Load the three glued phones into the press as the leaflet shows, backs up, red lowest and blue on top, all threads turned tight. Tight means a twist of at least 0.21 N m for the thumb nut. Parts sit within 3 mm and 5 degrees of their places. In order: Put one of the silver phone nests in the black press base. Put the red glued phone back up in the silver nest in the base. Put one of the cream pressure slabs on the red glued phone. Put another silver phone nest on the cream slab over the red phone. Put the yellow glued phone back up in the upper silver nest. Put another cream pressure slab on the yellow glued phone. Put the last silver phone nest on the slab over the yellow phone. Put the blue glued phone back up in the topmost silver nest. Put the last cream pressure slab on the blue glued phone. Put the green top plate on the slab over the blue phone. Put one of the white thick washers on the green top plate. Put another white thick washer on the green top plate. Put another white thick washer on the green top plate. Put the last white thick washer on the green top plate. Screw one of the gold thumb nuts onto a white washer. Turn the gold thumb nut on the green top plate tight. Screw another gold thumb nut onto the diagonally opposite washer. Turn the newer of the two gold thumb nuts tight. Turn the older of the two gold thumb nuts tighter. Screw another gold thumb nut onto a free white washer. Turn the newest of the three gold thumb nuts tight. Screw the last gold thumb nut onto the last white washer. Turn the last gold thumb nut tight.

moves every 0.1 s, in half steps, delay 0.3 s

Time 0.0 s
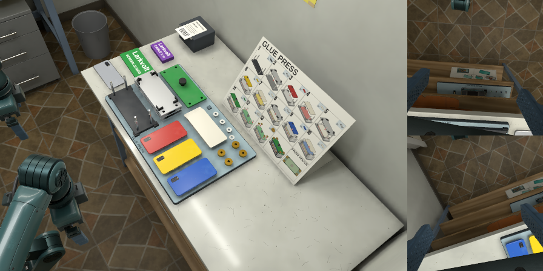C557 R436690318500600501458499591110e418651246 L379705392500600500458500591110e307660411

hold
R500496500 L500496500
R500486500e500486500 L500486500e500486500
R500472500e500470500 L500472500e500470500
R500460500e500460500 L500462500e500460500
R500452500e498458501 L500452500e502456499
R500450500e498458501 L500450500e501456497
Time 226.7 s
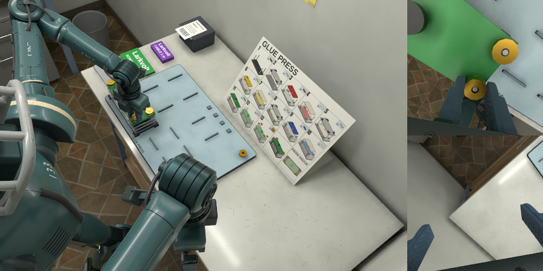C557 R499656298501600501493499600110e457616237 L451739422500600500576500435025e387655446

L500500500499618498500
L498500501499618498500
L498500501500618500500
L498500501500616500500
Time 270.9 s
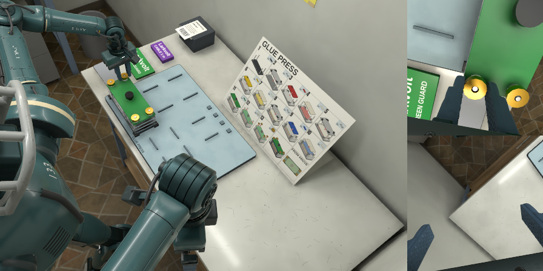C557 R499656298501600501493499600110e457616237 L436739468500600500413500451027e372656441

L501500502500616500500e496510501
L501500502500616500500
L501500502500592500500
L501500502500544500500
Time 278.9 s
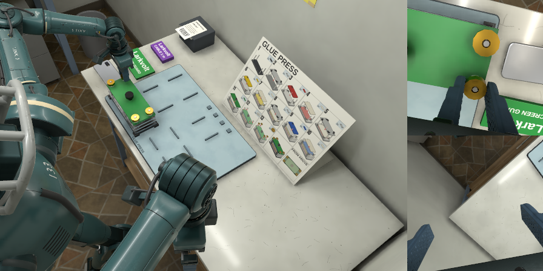C557 R499656298501600501493499600110e457616237 L436739468500600500447500584030e371659441

L499500498500450500500e497504499
L500500500500406500500
L500500500500388500500
L498500501500384500500
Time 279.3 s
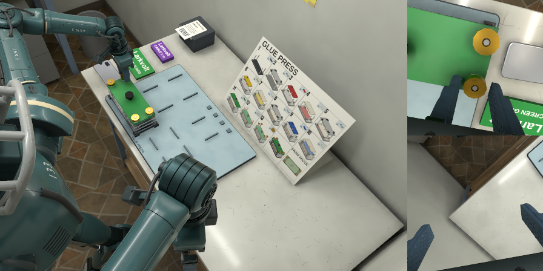C557 R499656298501600501493499600110e457616237 L436739468500600500445500583035e371659441

L500500500500382500500e503498501
L500500500500384500500
L500502500500384500500
L500500500500382500500
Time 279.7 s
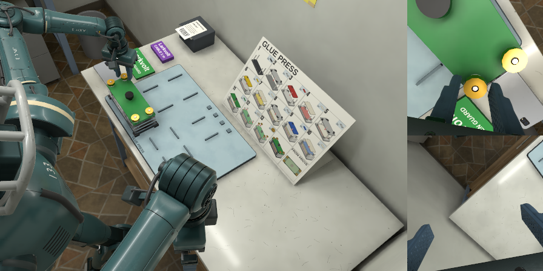C557 R499656298501600501493499600110e457616237 L436739468499600500402499520035e372657441

L500500500500384500500e502494499
L500500500500384500500
L500500500500384500500
L500500500500384500500
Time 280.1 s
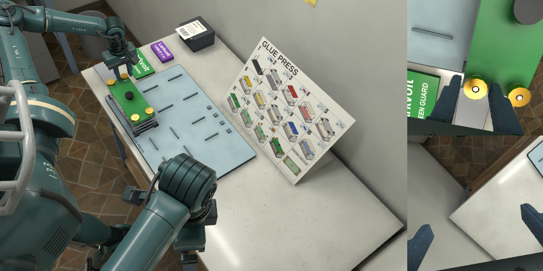C557 R499656298501600501493499600110e457616237 L436740468499600500423499436035e373656441

L500500500502384499500e502494499
L500500500502384499500
L499500498500382500500
L499500498500382500500
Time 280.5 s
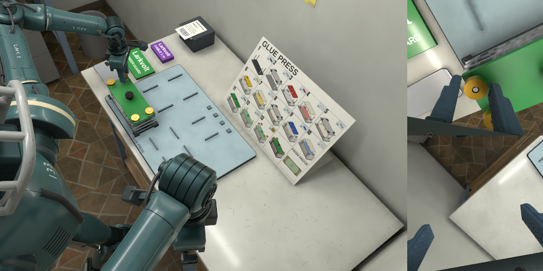C557 R499656298501600501493499600110e457616237 L436740468499600500500500400035e374653441

L500500500500384500500
L500500500500386500500e504492499
L501500502500384500500
L500500500500384500500
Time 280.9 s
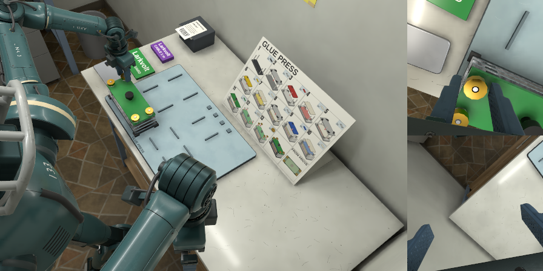C557 R499656298501600501493499600110e457616237 L436740468499600500578501438035e375651441

L500500500500382500500
L502500499500386500500e508488497
L500500500500382500500
L498500501500384500500
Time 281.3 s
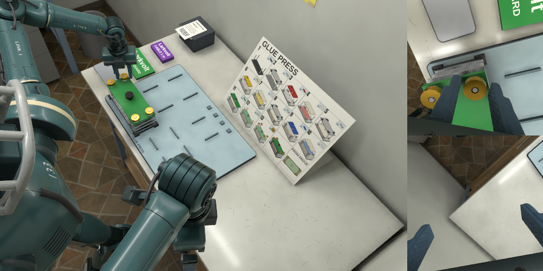C557 R499656298501600501493499600110e457616237 L436740468499600500598501521035e377648440

L500500500500384500500e512484497
L502500499500392500500
L500500500500432500500
L500500500500476500493
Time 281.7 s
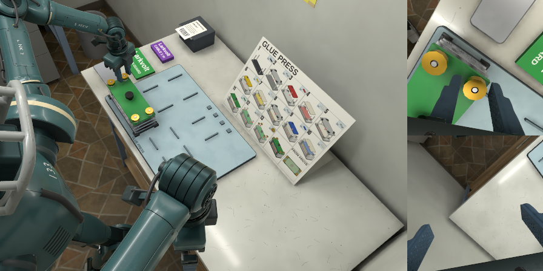C557 R499656298501600501493499600110e457616237 L436740468499600500546500589035e379645440

L500500500
L500500500500500500493
L500500500500500500493
hold
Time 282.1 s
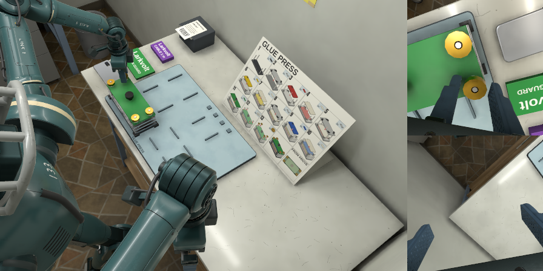C557 R499656298501600501493499600110e457616237 L436740468499600500496500600032e381642439

L500500500500500500493
L500500500500508500504
L500500500500550500500
L500500500500594500500
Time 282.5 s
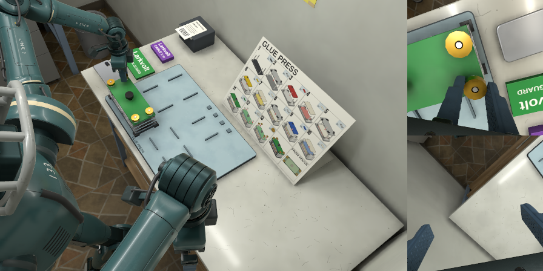C557 R499656298501600501493499600110e457616237 L436740468499600500496500600027e381642439

L500500500500612500500e482522505
L500500500500616500500
L500500500500616500500
L500500500500616500500
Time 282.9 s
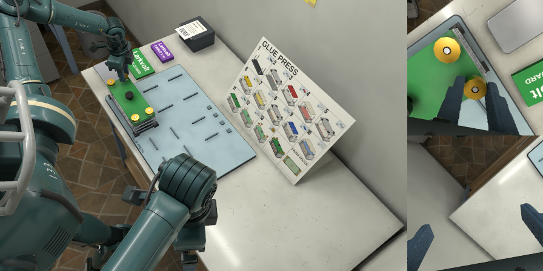C557 R499656298501600501493499600110e457616237 L436740468499600500531500595026e380644440

L500500500500618500500
L500498500500618500500e487518502
L500498500500616500500
L500498500500616500500
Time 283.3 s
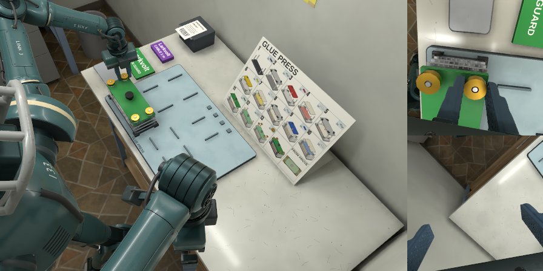C557 R499656298501600501493499600110e457616237 L436740468499600500593501536026e377648440

L500498500500616500500
L500498500500616500500e492516503
L500498500500616500500
L500498500500616500500
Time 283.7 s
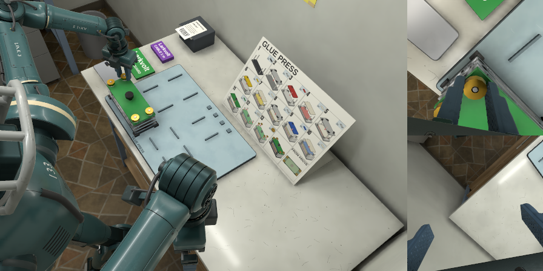C557 R499656298501600501493499600110e457616237 L436740468500600500587500450026e375651441

L500498500500616500500
L500498500500616500500e494516502
L500498500500616500500
L500498500500616500500
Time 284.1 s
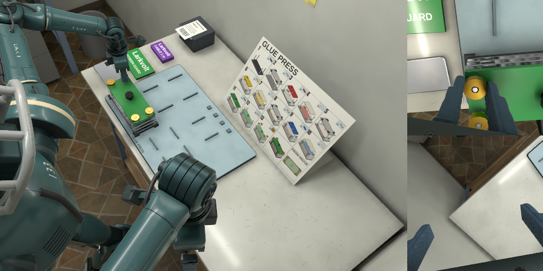C557 R499655298501600501493499600110e457616237 L436740468499600500516500401026e374653441

L500498500500618500500
L500498500500618500500
L500498500500616500500e496512501
L500498500500616500500
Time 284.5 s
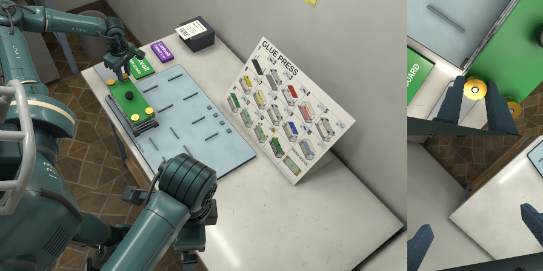C557 R499656298501600501493499600110e457616237 L436740468499600500426500433026e372656441

L500498500500618500500
L500498500500618500500
L500498500500616500500e496508501
L500498500500610500500
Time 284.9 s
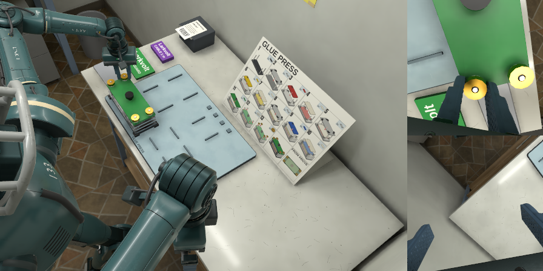C557 R499656298501600501493499600110e457616237 L436740468499600500400499504026e372658441

L500500500500570500504
L500500500500524500500
hold
hold
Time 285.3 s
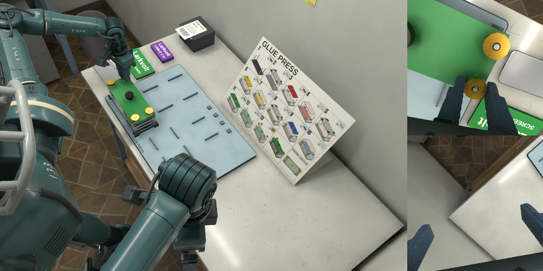C557 R499655298501600501493499600110e457616237 L436740468500600500438500578025e371659441

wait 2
L498500501500500500510
hold
L500500500
hold
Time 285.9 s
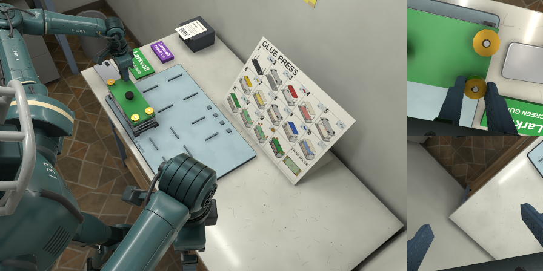C557 R499656298501600501493499600110e457616237 L436740468500600500447500585025e371659441

L500500500500474500500
L500500500500430500500e500500500
L500500500500402500500
L500500500500392500500
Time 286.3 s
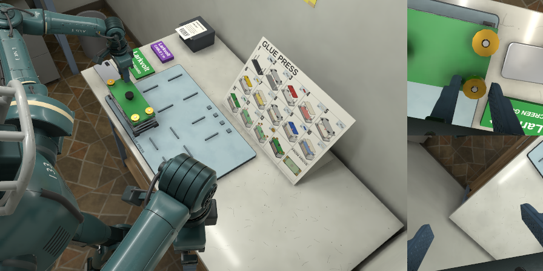C557 R499656298501600501493499600110e457616237 L436740468500600500444500583035e371659441

L500498500500390500500e502492499
L500500500500390500500
L500500500500390500500
L500500500500388500500e503498501
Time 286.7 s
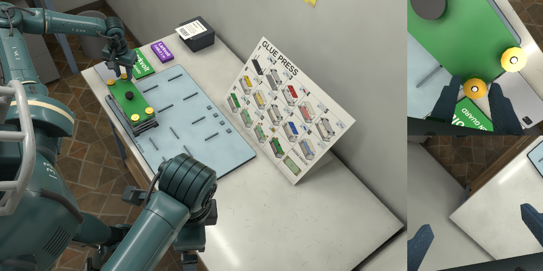C557 R499656298501600501493499600110e457616237 L436740468499600500403499524035e372658441

L500500500500390500500
L500500500500392500500
L500500500500390500500
L500500500502390499500e502494499
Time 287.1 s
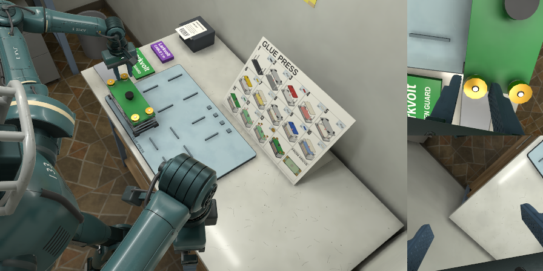C557 R499656298501600501493499600110e457616237 L436740468499600500417499444035e372657441

L500500500500388500500
L500500500500392500500
L500500500500392500500
L500500500500390500500e503490498
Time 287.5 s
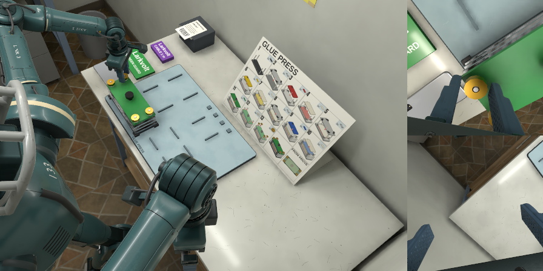C557 R499656298501600501493499600110e457616237 L436740468499600500486500401035e373655441

L500500500500388500500
L500500500500390500500
L500500500500390500500e504492499
L500500500500390500500
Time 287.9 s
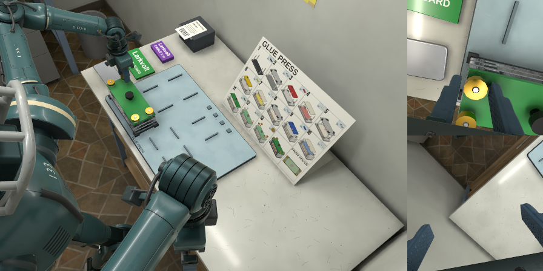C557 R499656298501600501493499600110e457616237 L436740468499600500564500423035e374652441

L500500500500416500500
L500500500500458500500
hold
hold
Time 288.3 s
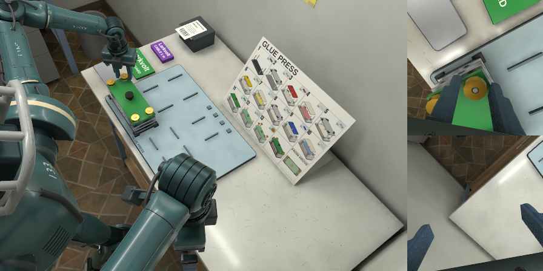C557 R499655298501600501493499600110e457616237 L436740468500600500600500494035e376650441

L500500500500500500493
hold
L500500500500502500493
L500500500500502500493
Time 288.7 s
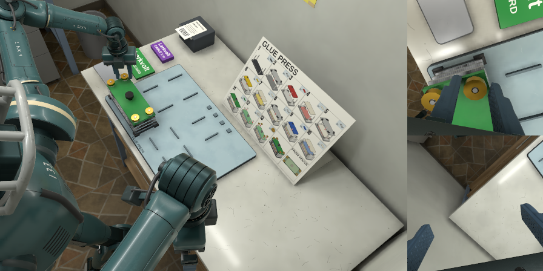C557 R499656298501600501493499600110e457616237 L436740468500600500600500504035e376649441

hold
L500500500500500500493
L500500500500506500504
L500500500500544500500
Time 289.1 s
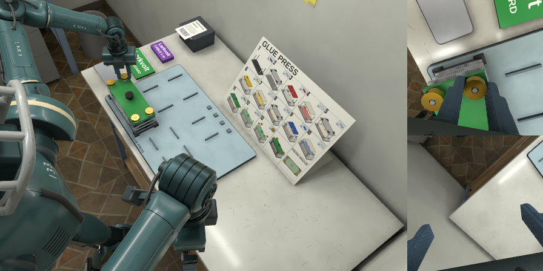C557 R499656298501600501493499600110e457616237 L436740468500600500600500504027e376649441

L500500500500584500500
L500500500500600500500e491514501
L499500498500604500500
L499500498500602500504
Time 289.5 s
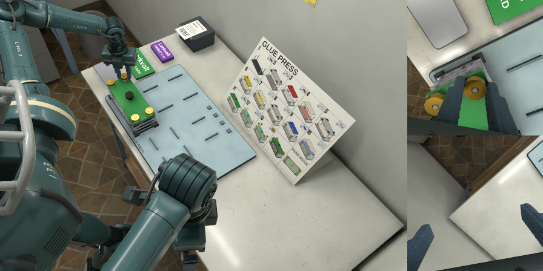C557 R499656298501600501493499600110e457616237 L436740468500600500598500481027e376650441

L499500498500602500500
L497500499500604500500
L497500499500598500500e491512501
L498500501500568500500
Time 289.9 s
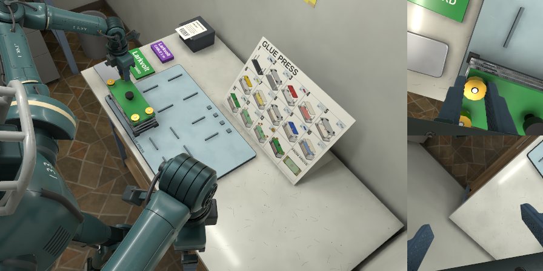C557 R499656298501600501493499600110e457616237 L436740468499600500557500418025e375652441

L498500501500534500500
L498500501500518500500
L498500501500516500500
L498500501500516500500
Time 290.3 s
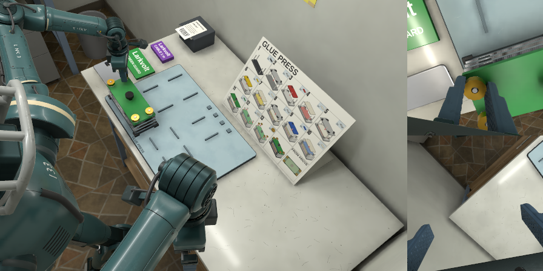C557 R499656298501600501493499600110e457616237 L436740468499600500500500400025e374654441

L498500501500516500500
L498500501500518500500
L498500501500518500500
L498500501500516500500
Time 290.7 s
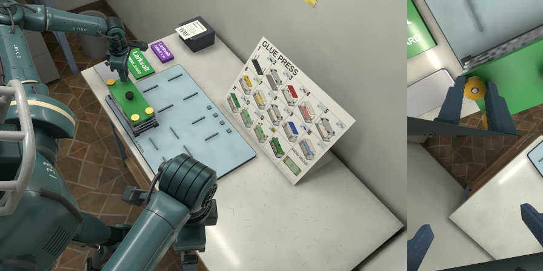C557 R499656298501600501493499600110e457616237 L436740468499600500488500401025e374654441

L498500501500516500500
L498500501500516500500
L498500501500518500500
L497500502500530500500
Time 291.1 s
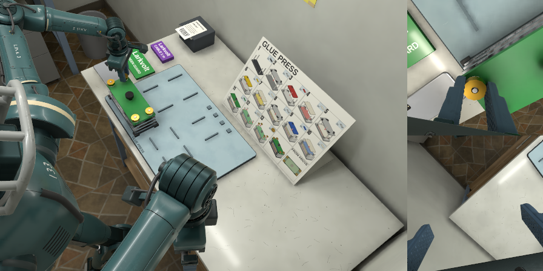C557 R499656298501600501493499600110e457616237 L436740468499600500476500403025e373655441

L497500502500542500500
L497500502500548500500
L498500501500548500500e494506499
L498500501500550500500
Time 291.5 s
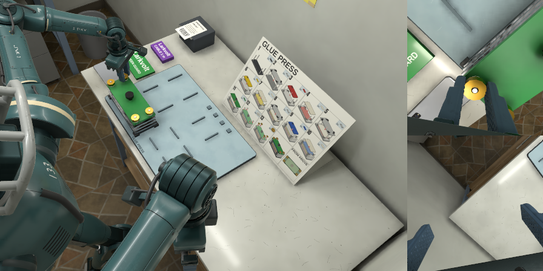C557 R499656298501600501493499600110e457616237 L436740468499600500458499409025e373655441

L499500503500548500500
L498500504500536500500
L498500504500522500500
L498500504502518499500
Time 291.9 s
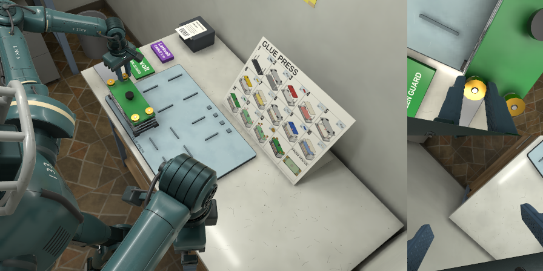C557 R499656298501600501493499600110e457616237 L436740468499600500428499430025e373656441

L499500503502518499500
L499500503500516500500
L499500503500516500500
L499500503500516500500
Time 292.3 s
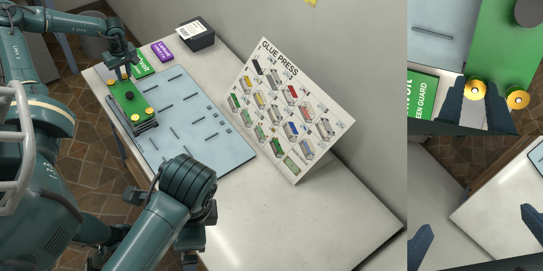C557 R499656298501600501493499600110e457616237 L436740468499600500417499444025e373656441

L500500500500498500500
hold
hold
hold
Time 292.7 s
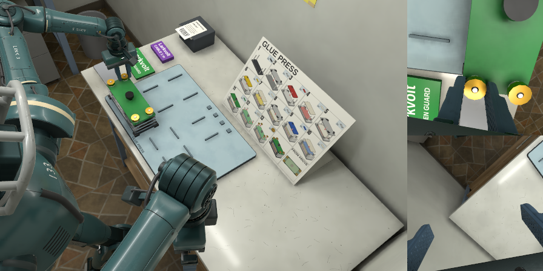C557 R499656298501600501493499600110e457616237 L436740468499600499412499452025e373656441

hold
L500500500500524500500
L500502500500550500500
L500502500500560500500
L500500500500562500504
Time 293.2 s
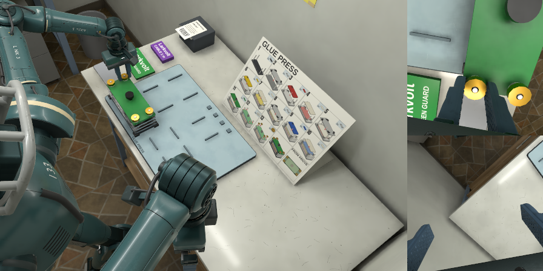C557 R499656298501600501493499600110e457616237 L436740468499600500413499451025e373656441

L500500500500562500500
L500500500500562500500
L500500500500562500500e496510501
L500500500500556500500
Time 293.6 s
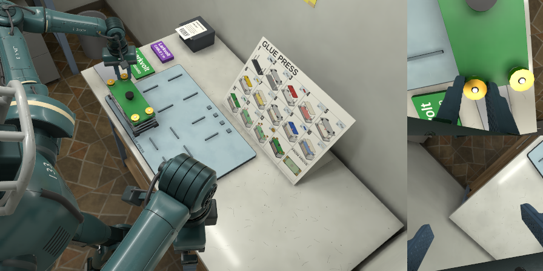C557 R499656298501600501493499600110e457616237 L436740468499600500400499499027e372656441

L500500500500534500504
hold
L500500500500504500500
hold
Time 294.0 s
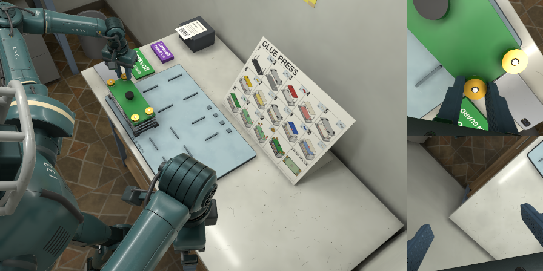C557 R499656298501600501493499600110e457616237 L436740468499600500406499534026e372658441

hold
hold
L500500500500502500510
L500500500500502500509
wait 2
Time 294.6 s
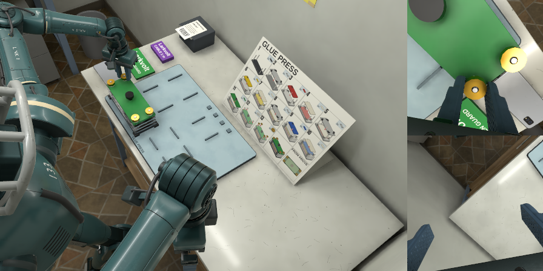C557 R499656298501600501493499600110e457616237 L436740468499600500406499535026e372658441

L500494500
L500484500
L503470493
L505456482
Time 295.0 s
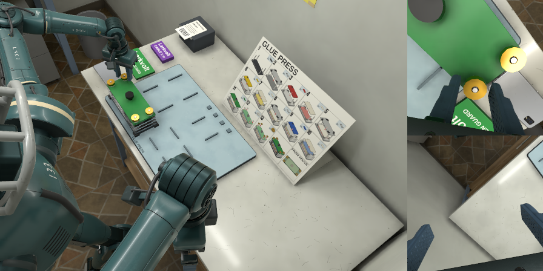C557 R499656298501600501493499600110e457616237 L436740468499600500407499536036e372658441

L512460461500496500503
L522480432500492500500
L529498411500492500500e504502502
L530506402500492500500e510508508
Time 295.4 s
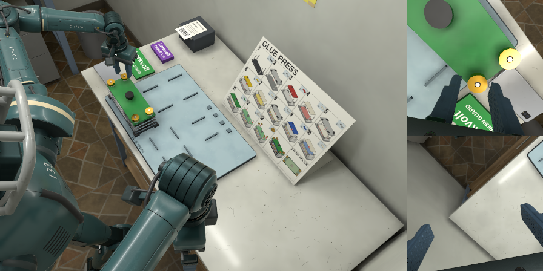C557 R499656298501600501493499600110e457616237 L437732465499600500407499536035e370656440

L532506397500490500500
L532508397500490500500
L532508401497490499500
L528508413497490499500
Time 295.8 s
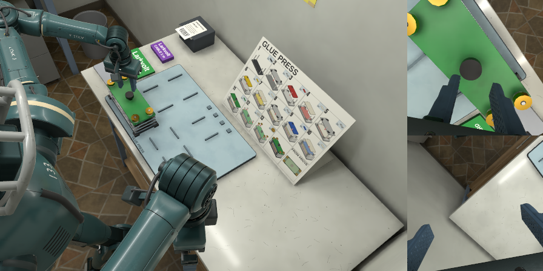C557 R499655298501600501493499600110e457616237 L444732443500600501404499529038e372656441

L521514435
L514524459500496500500
L507530481
L501528494
